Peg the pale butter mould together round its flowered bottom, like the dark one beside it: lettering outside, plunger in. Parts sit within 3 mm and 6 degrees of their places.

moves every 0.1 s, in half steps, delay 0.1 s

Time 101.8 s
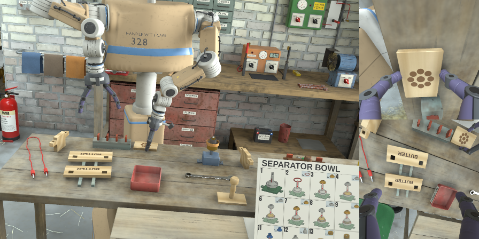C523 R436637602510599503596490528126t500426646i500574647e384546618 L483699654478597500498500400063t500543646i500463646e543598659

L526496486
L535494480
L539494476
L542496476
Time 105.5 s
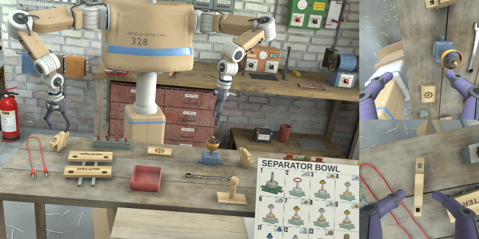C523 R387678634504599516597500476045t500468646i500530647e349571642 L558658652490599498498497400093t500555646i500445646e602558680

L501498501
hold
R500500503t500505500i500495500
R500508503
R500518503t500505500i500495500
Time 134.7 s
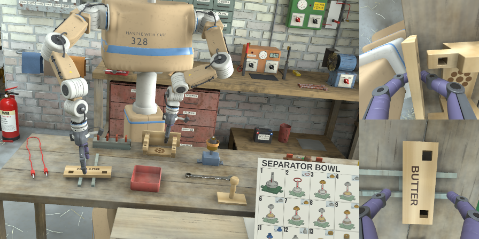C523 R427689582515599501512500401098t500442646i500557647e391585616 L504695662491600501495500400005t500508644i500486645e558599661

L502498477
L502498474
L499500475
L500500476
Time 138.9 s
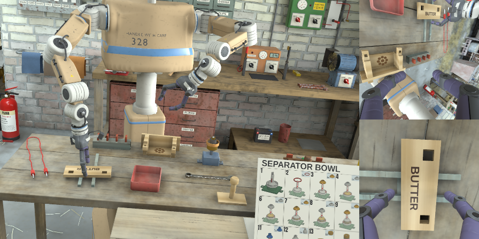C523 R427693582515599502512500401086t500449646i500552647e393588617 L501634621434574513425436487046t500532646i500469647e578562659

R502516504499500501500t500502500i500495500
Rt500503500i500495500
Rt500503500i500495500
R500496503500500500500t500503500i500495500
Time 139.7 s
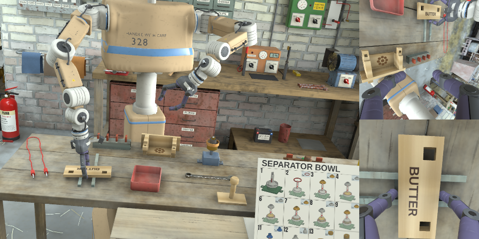C523 R428697582514599502513500401070t500454646i500541647e396591617 L501634621434574513425436487046t500532646i500469647e578562659

Rt500508499i500486498
Rt500517498i500474495
Rt500523496i500467491
hold
Rt500526495i500466490
R500492503
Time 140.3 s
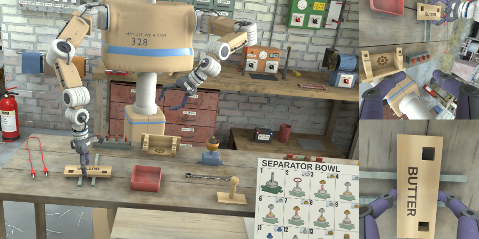C523 R428697582514599502513500401064t500457646i500537646e396591617 L501634621434574513425436487046t500532646i500469647e578562659

R500476503500498500500 L499500504
R505456507500494497500e486468492 L496502504
R520426516501474484500 L492506506
R538402527500450473500 L490508507
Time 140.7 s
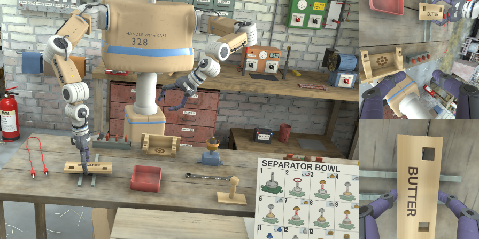C523 R429691583516599502517499401063t500457646i500537646e393587617 L500634621434574513425436487046t500532646i500469647e577562658

R560404542497436465500 L490510507
R578418551493432458500 L489510506
R590432559487432455500 L489512506
R596442561484434455500e494490500 L490512505
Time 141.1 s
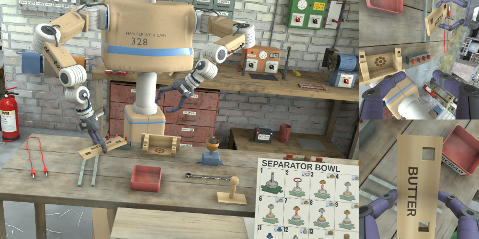C523 R443672592539591511557485420063t500457646i500537646e383577617 L498637622434574513425436487046t500532646i500469647e576564658

R597452563481438455500e504498498 L492510506
R602454564478440453500e511508497 L492508506
R600456563476448453500e513518498 L493508505
R600456566474452451500e515520498 L493506505
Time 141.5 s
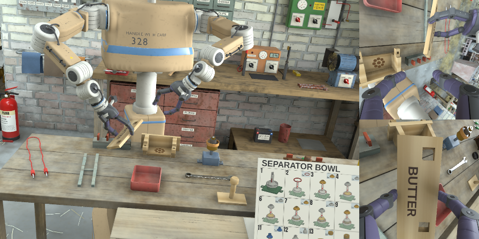C523 R464662605560577521576453456063t500457646i500537646e382576617 L496640622434574513425436487046t500532646i500469647e574566657

R584460556477462460500 L495506506
R571464547480472468500 L495504506
R545474528488484481500 L496502504
R525484517494492489500
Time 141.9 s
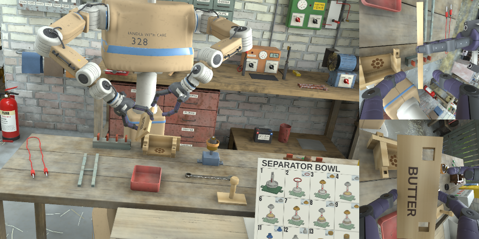C523 R481654616573563527568429484063t500457646i500537646e384580617 L494641623434574513425436487046t500532646i500469647e573567657

R510492510497496494500 L500500503
hold
hold
hold
hold
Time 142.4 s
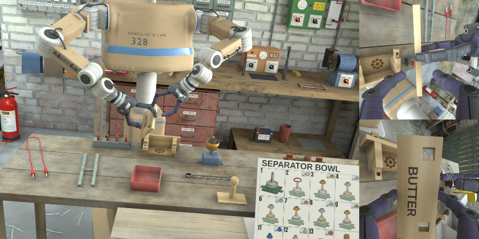C523 R483653617574561527566426487063t500457646i500537646e385581617 L494642623434574513425436487046t500532646i500469647e573568656

hold
L502496504
R500498503 L503496506
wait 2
L500498503
L499500504501500501500t500495500i500505500
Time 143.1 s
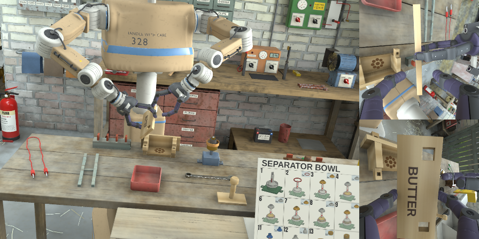C523 R483653617574561527566426487063t500457646i500537646e385581617 L494642623434574513425436487046t500532646i500469647e573568657

L493506505
L485516505t500495500i500505500
L475526507499502501500t500495500i500505500
L466534510t500495500i500505500
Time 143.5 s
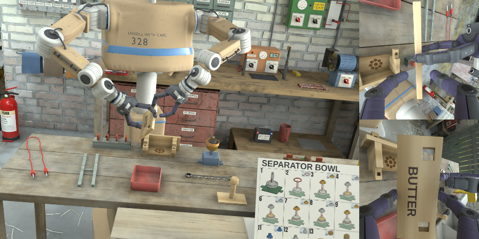C523 R483653617574561527566426487063t500457646i500537646e385581617 L491645623434573514425435487035t500526646i500474647e571571656

L466536510t500495500i500505500
L468534511t500495500i500505500
L476526508t500495500i500505500
L485516508t500495500i500505500
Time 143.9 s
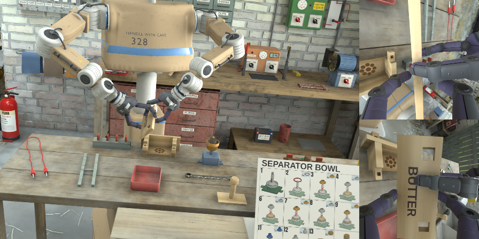C523 R483653617574561527566426487063t500457646i500537646e385581617 L485652625433573514425435487024t500520646i500479647e566575655

L492506506t500495500i500505500
Lt500495500i500505500
Lt500495500i500505500
Lt500495500i500505500
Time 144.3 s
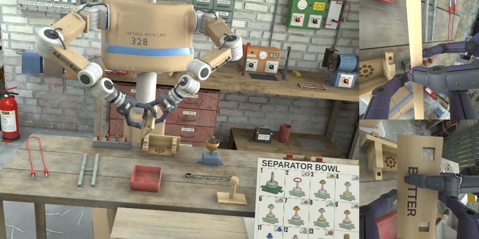C523 R483653617574561527566426487063t500457646i500537646e385581617 L483654625434573513425435487011t500513646i500486647e564577654

Lt500495500i500505500
Lt500494497i500510496
Lt500481490i500529484
Lt500471480i500543468
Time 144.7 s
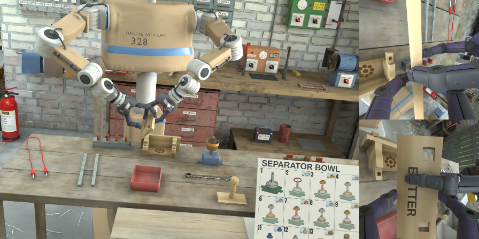C523 R483653617574561527566426487063t500457646i500537646e385581617 L483654625433573513425435487007t500511646i500487647e564577654

Lt500468478i500545464
Lt500468479i500545465
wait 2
R499498501t500513499i500482497
R497496503t500499500i500499500
R497496503t500498500i500502500
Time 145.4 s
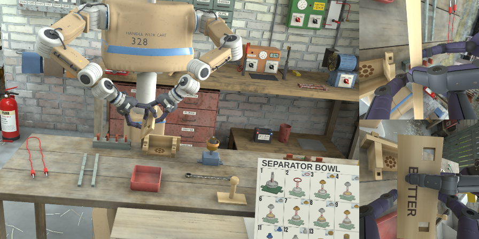C523 R483653617574561527566426487064t500457646i500538647e385581617 L483654625434574513425435487005t500510645i500488646e564577654

R496494502t500496500i500503500
R489486498t500490500i500512500
R474476492499500501500t500486500i500518499
R447460484496500513500t500492500i500514499
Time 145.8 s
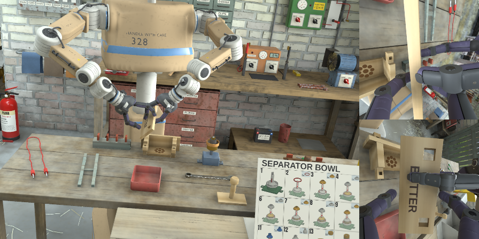C523 R481652616574562527566426487079t500450646i500545647e384580617 L483654625434573513425435487005t500509645i500488646e564577654

R421452476490500526500t500498500i500506499
R407470471485500543500
R401496471480500557500i500499500e508422491
R401516471477500566500
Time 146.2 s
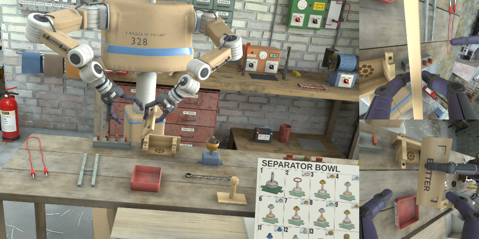C523 R463646610558579521581443492094t500445646i500555646e376568619 L483654625434573513425435487005t500509645i500488646e564577654

R403524470476500567500
R415524474478500556500
R427520479483500545500
R453512489490500529500
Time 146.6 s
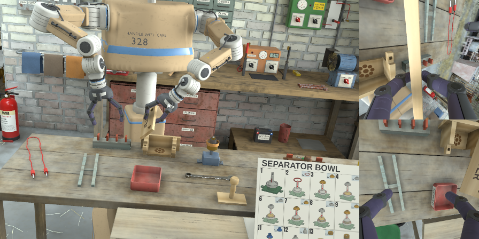C523 R442651603520598506598480498093t500445646i500555646e382557616 L483654625433573513425435487005t500509645i500488646e564577654

R473504494495500517500
R490500499
hold
hold
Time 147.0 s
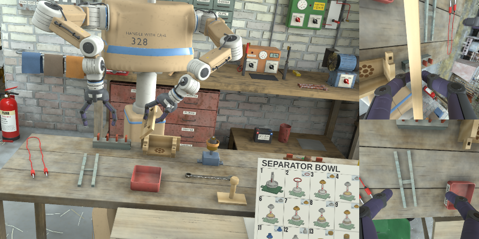C523 R436653601510599503600490499093t500445646i500555646e386556615 L483654625433573513425435487005t500509645i500488646e564577654

hold
hold
R502496504
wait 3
B500499496
B500495485
